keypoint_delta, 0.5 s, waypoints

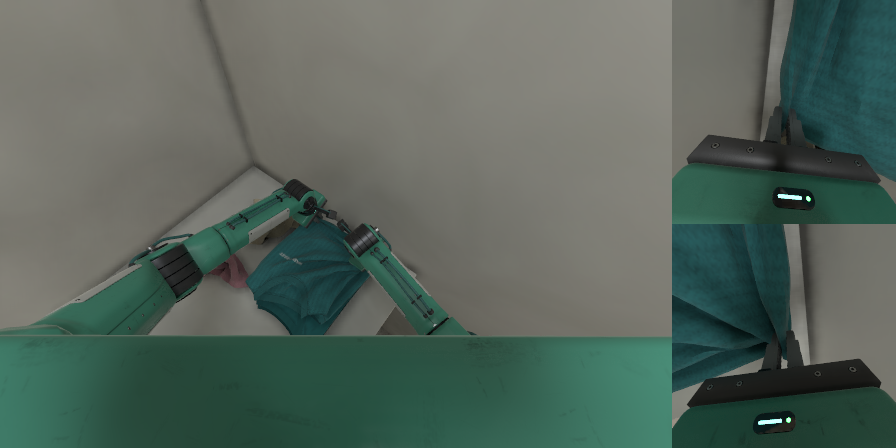R 108 821 401, 21 94 26, 58 -34 74, 9. L -61 825 548, 21 94 26, -58 34 -74, 8. Base. Head 0 57. Camera 1717, 0 84 54, 100 0 0

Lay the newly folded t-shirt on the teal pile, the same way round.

R509498510467512458504503506 L507498509476508470495506494 B500500500
